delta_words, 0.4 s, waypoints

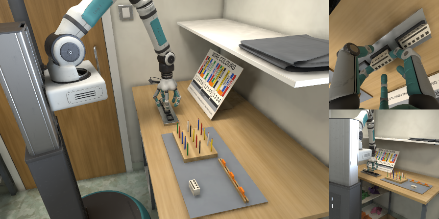R -4 567 1116, 0 100 0, 98 0 20, 75, tips 0 -51 147, 33 -11 147, 25 35 147, -25 35 147, -33 -10 147. Base. Camera 630, -2 48 88, 100 4 0

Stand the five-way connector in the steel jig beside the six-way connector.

R down 7 near 1 cw 1 open 1t500500500i492501497m501501500r499501500l508501498
